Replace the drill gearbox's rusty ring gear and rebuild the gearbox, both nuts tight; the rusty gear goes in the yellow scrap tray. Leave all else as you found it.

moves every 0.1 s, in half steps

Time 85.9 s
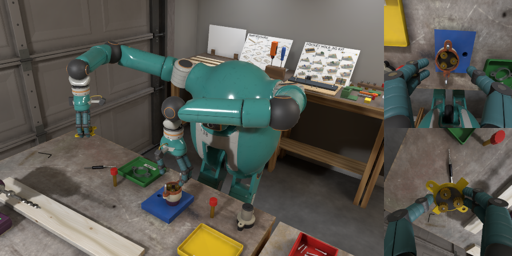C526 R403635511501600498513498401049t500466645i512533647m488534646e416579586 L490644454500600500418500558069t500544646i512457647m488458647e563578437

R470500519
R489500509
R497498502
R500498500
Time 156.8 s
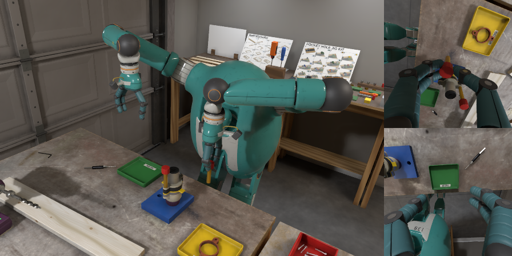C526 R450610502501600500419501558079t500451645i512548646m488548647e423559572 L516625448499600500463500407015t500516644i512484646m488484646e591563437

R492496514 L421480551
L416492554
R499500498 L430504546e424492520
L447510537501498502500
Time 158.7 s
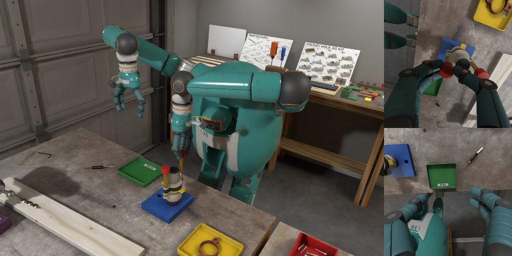C526 R449610504501600500418501557079t500451645i512548646m488548647e423559574 L496627462500600500464500407015t500516644i512484646m488484646e568562441

L500508500
L500506500
L500506500
L500508500
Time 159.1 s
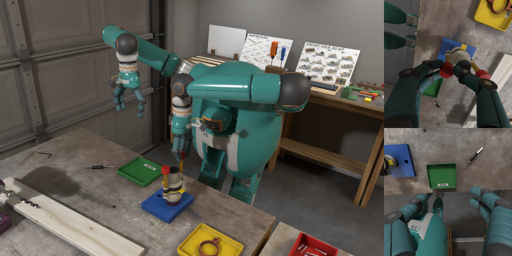C526 R449610504501600500418501557079t500451645i512548646m488548647e423559574 L496629462500600500464500407015t500516644i512484646m488484646e567563441

L500506500
hold
hold
hold
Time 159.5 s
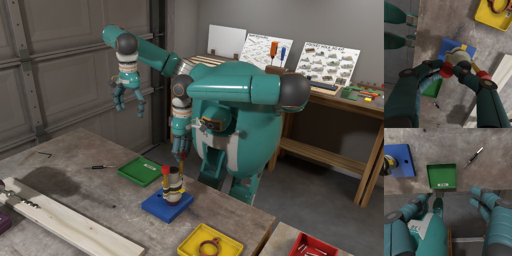C526 R449610504501600500418501557079t500451645i512548646m488548647e423559574 L496630462500600500464500407015t500516644i512484646m488484646e567563440

L498502501
L497504499
L499504498
L500504500500506500500
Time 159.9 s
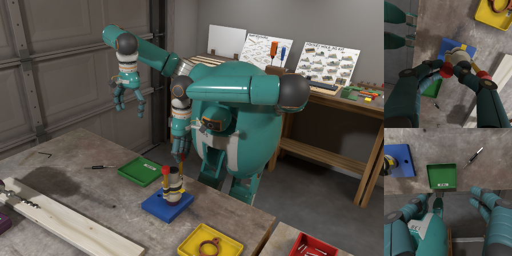C526 R449610504501600500418501557079t500451645i512548646m488548647e423559574 L495630462500600500464500407015t500516644i512484646m488484646e567564440

L500502500500530500500
L498500501500560500500
L498500501500586500500
L498500501500608500500
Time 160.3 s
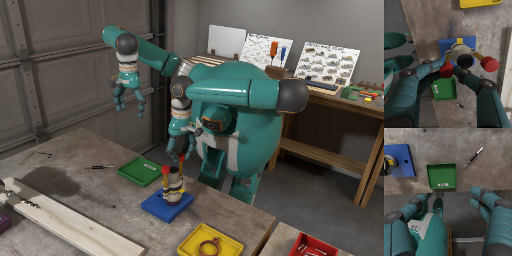C526 R449610504501600500418501557079t500451645i512548646m488548647e423559574 L495631462500600500423500437015t500516644i512484646m488484646e567567439

L498500501500616500500e497518495
L499500503500618500500
L499498503501618502500
L499498503501618502500
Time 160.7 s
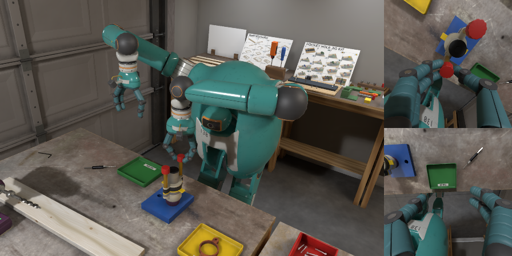C526 R449610504501600500418501557079t500451645i512548646m488548647e423559574 L495631462500600501402500520015t500516645i512484646m488484646e566571438

L499498503500618500500e498514497
L501498502500618500500
L501498502501616502500
L501498502501618502500
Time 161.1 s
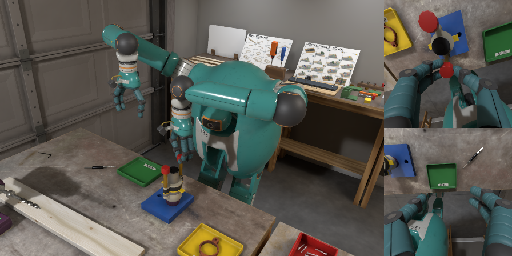C526 R449610504501600500418501557079t500451645i512548646m488548647e423559574 L495631462500600501454500589015t500516645i512484646m488484646e566575437

L501498502500618500500e499512498
L501498502500618500500
L501498502500618500500
L502498499500618500500
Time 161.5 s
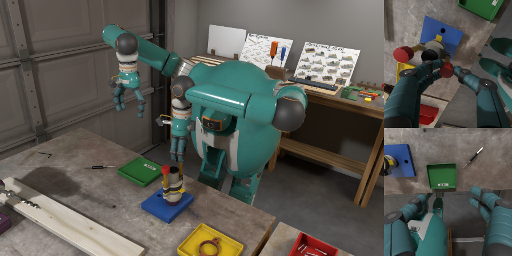C526 R449610504501600500418501557079t500451645i512548646m488548647e423559574 L496631463500600500540500592015t500516645i512484646m488484646e566579436

L502498499500618500500
L500498500500616500500e501510497
L500500500502618499500
L499498498502616499500
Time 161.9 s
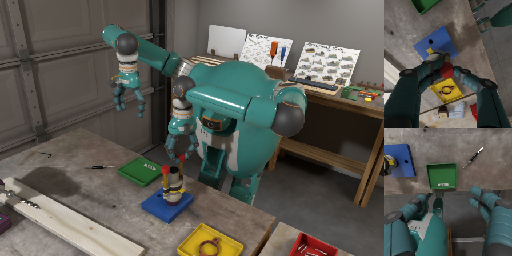C526 R449610504500600500418500557079t500451645i512548646m488548647e423559574 L496631462500600500596500527015t500516645i512485646m488484646e566582436

L499498498500598500500
L500500500500576500500t500487495i500509497m500511496
L498500501500544500500t500495498i500503499m500503499
L498498501500510500500t500501500i500499500m500499500
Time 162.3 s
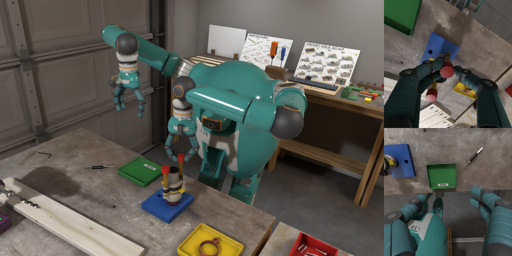C526 R449610504500600500418501557079t500451645i512548646m488548647e423559574 L496631462500600500598500481016t500518645i512484646m488484646e565584435

L498500501500470500500t500502500i500498500m500497500
L499500503502438499500t500502500i500496500m500496500e501486502
L501500502502410499500t500503500i500495500m500496500
L500500500500392500500i500496500
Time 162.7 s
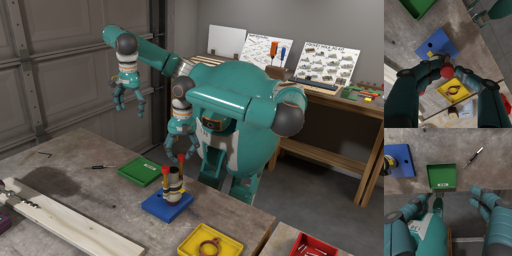C526 R449610504501600500418501557079t500451645i512548646m488548647e423559574 L496631462500600501594500533024t500521645i512480646m488480646e565582436

L500500500500384500500m500497500
L499500503499382498500t500502500i500498500
L498500501499382498500
L498500501500382500500e502480503
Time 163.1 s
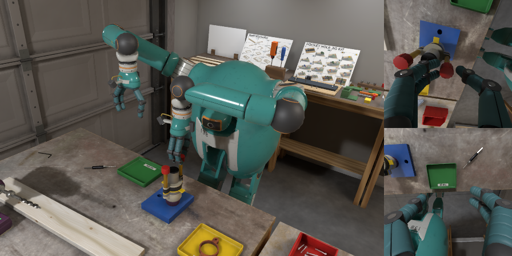C526 R449610504501600500418501557079t500451645i512548646m488548647e423559574 L496631463500600500534500594028t500523645i512478646m488478646e565580436

L498500501500382500500t500501500
L500500500500382500500
L497500499498384501500
L499500498500384500500
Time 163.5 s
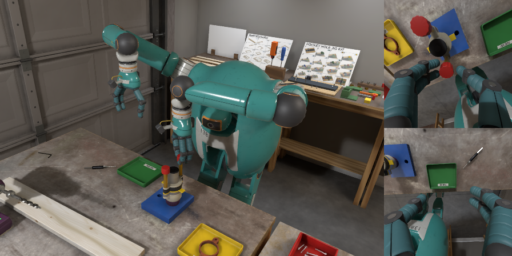C526 R449610504501600500418501557079t500451645i512548646m488548647e423559574 L495631463500600500449500586029t500524645i512478646m488478646e566576437

L499500498500382500500
L499498498500380500500e501476506
L499500498500382500500
L499500498500382500500
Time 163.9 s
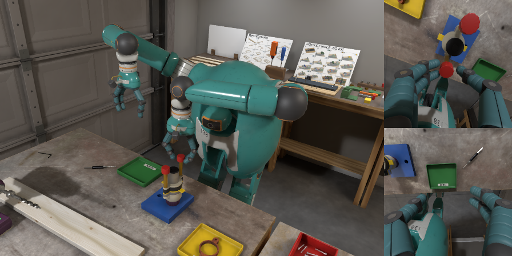C526 R449610504501600500418501557079t500451645i512548646m488548647e423559574 L495631462500600500401500513029t500524645i512478646m488478646e566572438

L501500497500382500500
L501498497499382498500
L502500499499382498500e500476509
L500500500500384500500
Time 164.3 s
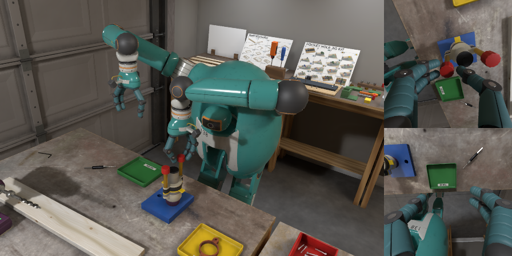C526 R449610504500600500418501557079t500451645i512548646m488548647e423559574 L495631462500600500427500432029t500524645i512478646m488478646e566567439

L502500499500384500500
L502500499500380500500
L502500499500382500500
L503500501500382500500e502472512
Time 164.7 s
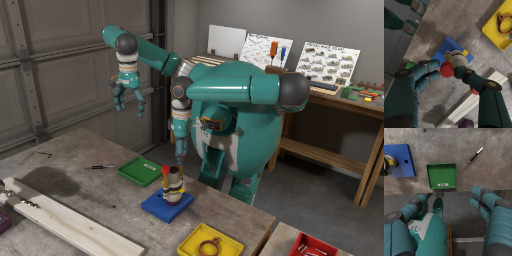C526 R449610504501600500418501557079t500451645i512548646m488548647e423559574 L496631462500600500507500400029t500524645i512478646m488478646e567563441

L503500501500384500500
L503498501500384500500t500496500i500503500m500503500
L502500499500402500500t500495500i500504500m500504500
L500500500500424500500t500495500m500504500
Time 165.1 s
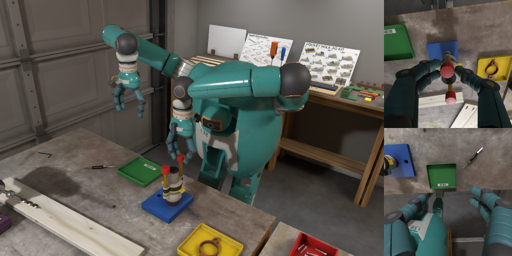C526 R449610504501600500418501557079t500451645i512548646m488548647e423559574 L496631462499600500576501435023t500520645i512480646m488480646e567558443

L500500500500456500500t500495500i500504500m500504500
Lt500496500i500504500m500504500
Lt500501500m500504500
Lt500496498i500502499m500502499
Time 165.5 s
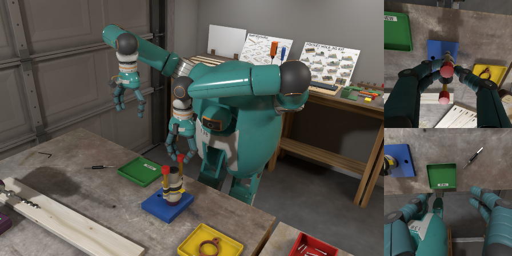C526 R449610504501600500418501557079t500451645i512548646m488548647e423559574 L496631462500600500584500445018t500518646i512482647m488483647e567556444

L500500500500504500500t500488495i500507497m500507497
L500500500500528500500t500481492i500512495m500512495
L500500500500558500500t500481492i500513495m500513495
L498498501500586500500
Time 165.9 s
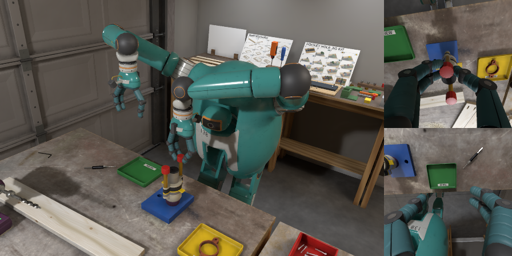C526 R449610504500600500418500557079t500451645i512548646m488548647e423559574 L496631461500600500564500423015t500516645i512484646m488484646e567558443

L498498501500606500500m500513495
L498498501500616500500e500518491
L497498502500620500500
L497500502500618500500
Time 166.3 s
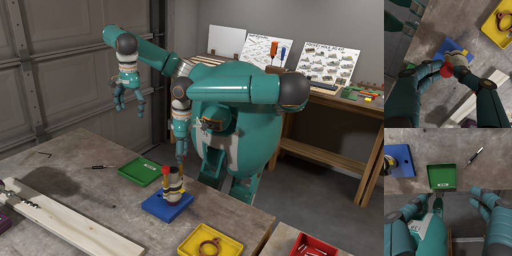C526 R449610504501600500418501557079t500451645i512548646m488548647e423559574 L495631461500600500482500402015t500516645i512484646m488484646e567563441

L497498502500618500500
L499498503500618500500
L499500503500618500500
L499498503500618500500e497516495
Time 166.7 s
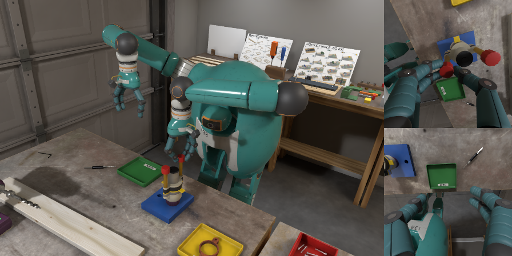C526 R449610504501600500418501557079t500451645i512548646m488548647e423559574 L495631462500600500412500452015t500516645i512484646m488484646e566568439

L499498503500618500500
L499500503500618500500
L499498503500618500500
L501498502500618500500e500514496
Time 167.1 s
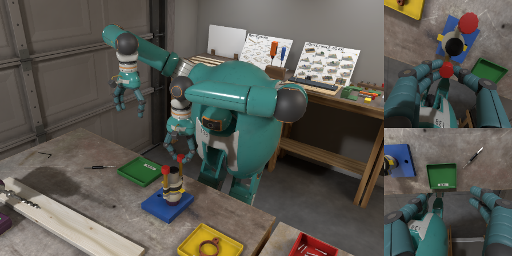C526 R449610504500600500418501557079t500451645i512548646m488548647e423559574 L495631462500600500407500538015t500516645i512483646m488484646e566573438

L501500502500618500500
L501498502500618500500
L501498502502618499500
L500500500502618499500e501512497
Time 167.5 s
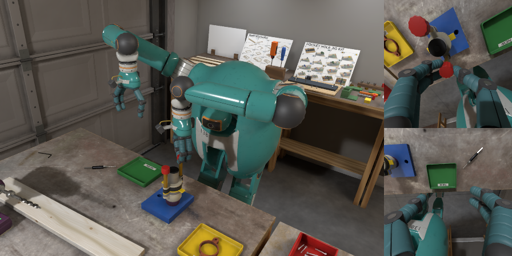C526 R449610504500600500418501557079t500451645i512548646m488548647e423559574 L496631463501600500471500596015t500516645i512484646m488484646e565576437

L500500500501618502500
L500498500501618502500
L500498500500618500500
L500500500500618500500
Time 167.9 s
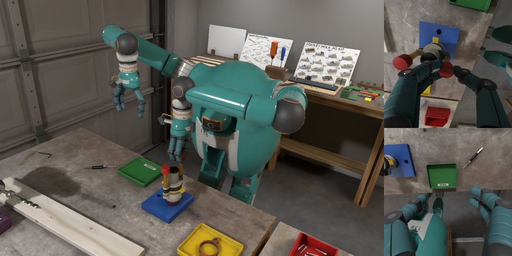C526 R449610504501600500418500557079t500451645i512548646m488548647e423559574 L496631462500600500557500582015t500516645i512484646m488484646e566580436

L499498498500618500500
L499498498500616500500e499508498
L497500499500614500500
L497498499500598500500
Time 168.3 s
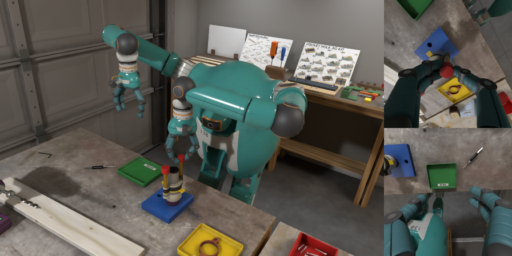C526 R449610504500600500418500557079t500451645i512548646m488548647e423559574 L496631462500600500599500511015t500516645i512484646m488484646e565583435

L497498499502574499500t500487495i500510497m500510497
L498498501500540500500t500495498i500503499m500503499
L498498501500508500500t500501500i500499500m500499500
L498500501500470500500t500502500i500498500m500498500
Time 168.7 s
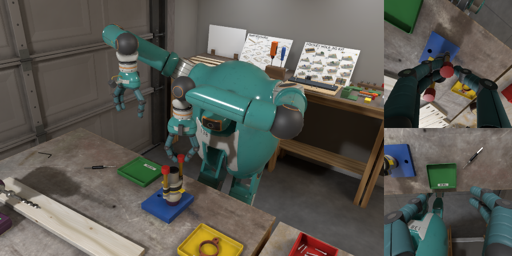C526 R449610504500600500418501557079t500451645i512548646m488548647e423559574 L496631462500600500599500490018t500518645i512483646m488483646e565584435

L499500503500438500500t500502500i500497500m500497500
L499500503500410500500t500503500i500496500m500496500
L499500503500392500500t500502499i500498500e504484503
L498500501500384500500i500499500
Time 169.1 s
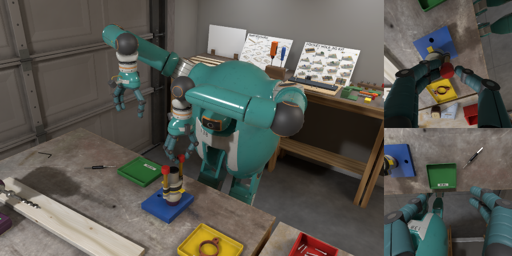C526 R449610504501600500418501557079t500451645i512548646m488548647e423559574 L496631462500600500588500548024t500521645i512480646m488480646e565582436

L498500501500382500500t500502500i500499500
L500502500500384500500t500502500i500498500m500499500
L498500501500382500500t500502501
L498500501500384500500m500499500e502478503
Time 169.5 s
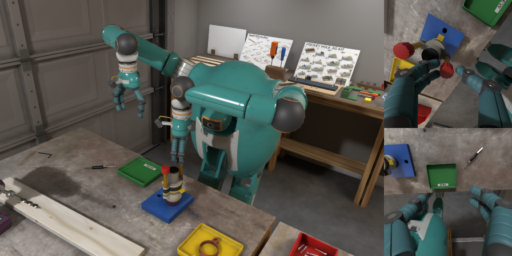C526 R449610504501600500418501557079t500451645i512548646m488548647e423559574 L496631463500600501518499598027t500523645i512478646m488478646e565579436

L498500501500382500500m500499500
L497498499500382500500t500501500i500499501
L499498498500382500500
L499500498500382500500
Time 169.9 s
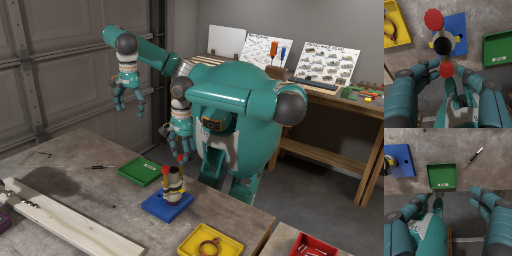C526 R449610504501600500418501557079t500451645i512548646m488548647e423559574 L495631462500600501427499569030t500524646i512477647m488477646e566575437

L499500498499382498500
L499500498499380498500e501478506
L499500498500384500500
L501500497500384500500
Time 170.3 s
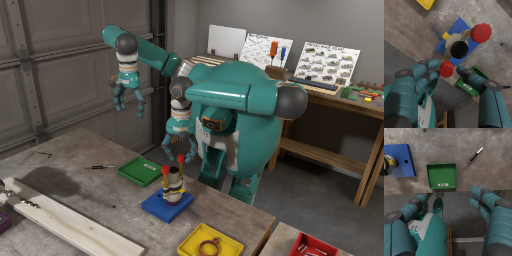C526 R449610504501600500418501557079t500451645i512548646m488548647e423559574 L495631462500600501401500487030t500524646i512477647m488477646e566571438

L501500497500384500500
L502500499500382500500
L502500499499380498500e503474510
L502500499499382498500
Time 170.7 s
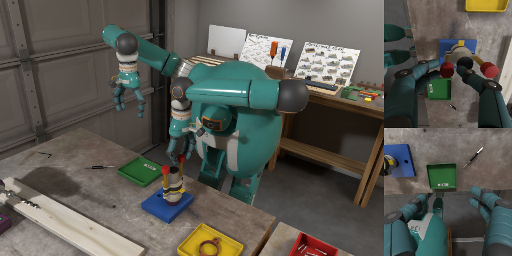C526 R449610504500600500418501557079t500451645i512548646m488548647e423559574 L495631462500600500449500414030t500524646i512477647m488477646e567567439

L502500499500382500500
L502502499500382500500
L502498499500382500500
L503498501500384500500e501472513
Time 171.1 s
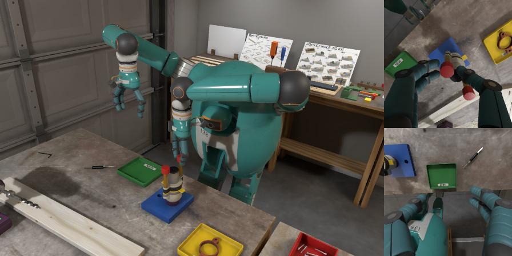C526 R449610504501600500418501557079t500451645i512548646m488548647e423559574 L496631461500600500535501406030t500524646i512477647m488477646e567562441

L503500501500386500500t500496500i500505500m500503500
L501500502500402500500t500495500i500506500m500504500
L501500502500424500500t500495500i500506500m500504500
L500500500500458500500t500495500i500506500m500504500
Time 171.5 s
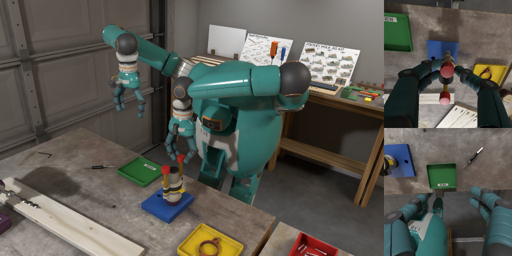C526 R449610504501600500418501557079t500451645i512548646m488548647e423559574 L496631462500600500585500447021t500519646i512482647m488481646e567557444

L500500500500486500500t500495500m500504500
L500500500t500499500i500501500m500504501
Lt500493498i500506498m500504499
L500500500500506500500t500488495i500511496m500507497
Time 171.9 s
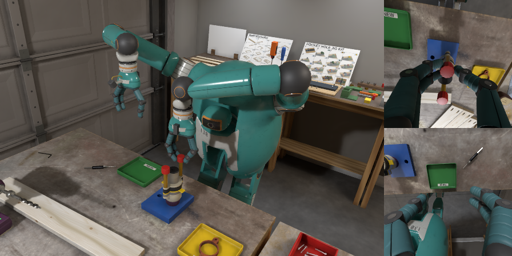C526 R449610504501600500418501557079t500451645i512548646m488548647e423559574 L496631462500600500586500449017t500518646i512484647m488484647e567557444

L500500500500532500500t500486494i500512495m500508496
L500500500500562500500t500485494i500513495m500509496
L499500498500590500500m500509497
L497500499500608500500
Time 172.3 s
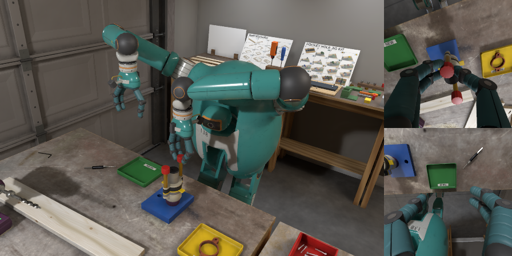C526 R449610504500600500418501557079t500451645i512548646m488548647e423559574 L496631462500600500549500413015t500517645i512484647m488484646e567560442

L497500499500616500500
L497500499500618500500t500485494m500510497e496518493
L497500502500618500500t500483493i500515495m500511496
L497500502500618500500t500485494i500513495m500510496
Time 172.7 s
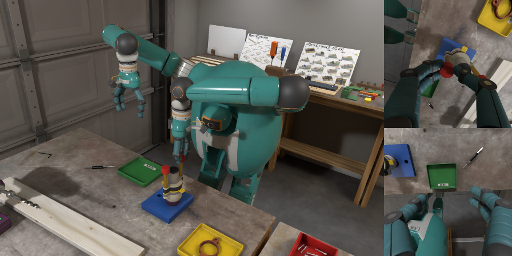C526 R449610504500600500418501557079t500451645i512548646m488548647e423559574 L495631462500600500463500407015t500517645i512484647m488484646e567565440

L497500502500618500500t500483493i500515495m500511496
L497500502500618500500t500482492i500516494m500513495
L497500502501616502500t500481491i500517493
L499500503501616502500e499514494
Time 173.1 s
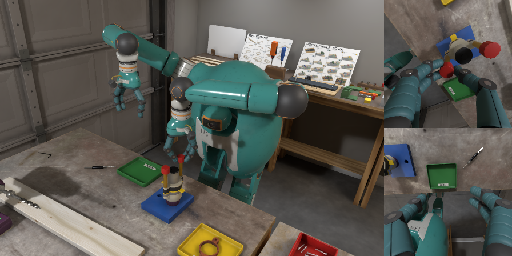C526 R449610504500600500418501557079t500451645i512548646m488548647e423559574 L495631462500600501405500470015t500516645i512484647m488484646e566570439

L499500503500618500500
L499500503500618500500
L499498503501620502500t500483493i500516494m500512496
L499500503501620502500t500481492i500517494m500514495
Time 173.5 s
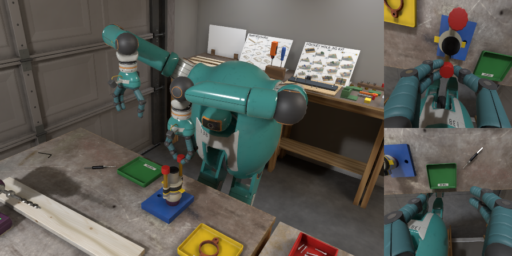C526 R449610504500600500418501557079t500451645i512548646m488548647e423559574 L495631462500600501417500556015t500516645i512484647m488484646e566574437

L499500503500618500500
L501500502500618500500i500517493e499510498
L501500502500618500500t500484493i500516494m500512495
L501500502501618502500t500483492m500513495
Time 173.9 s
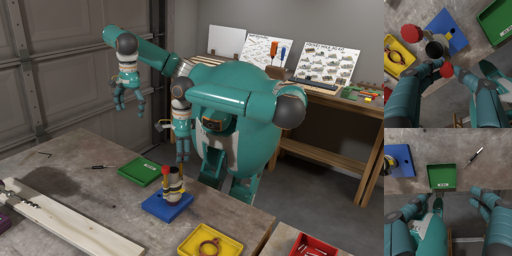C526 R449610504500600500418501557079t500451645i512548646m488548647e423559574 L496632463500600500491500600015t500516645i512484647m488484646e566577437

L500500500501618502500i500517493
L500500500500616500500
L500500500500620500500
L500500500502620499500t500482492e499510498
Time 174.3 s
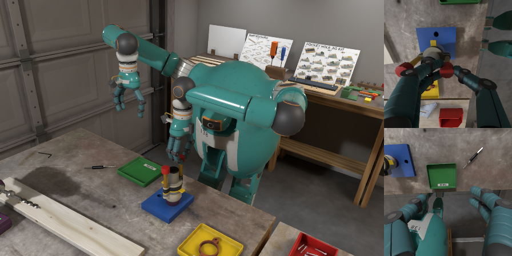C526 R449610504501600500418501557079t500451645i512548646m488548647e423559574 L496632462500600500572500570015t500516645i512485647m488484646e566581435

L499500498500618500500
L499500498500614500500
L497500499500600500500
L497500499500578500500t500485494i500513495m500510496
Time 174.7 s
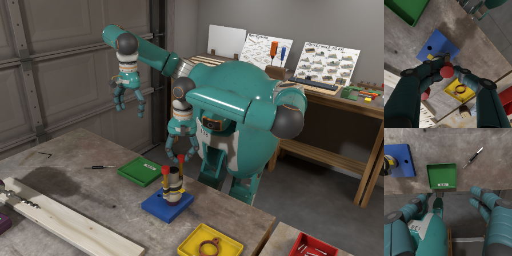C526 R449610504500600500418500557079t500451645i512548646m488548647e423559574 L496632462500600500600500498015t500517645i512485647m488485646e565584435

L498500501500544500500t500495498i500504499m500503499
L498500501500510500500t500501500i500499500m500499500
L498500501500470500500t500502500i500498500m500498500
L499500503500438500500t500502500i500496500m500496500
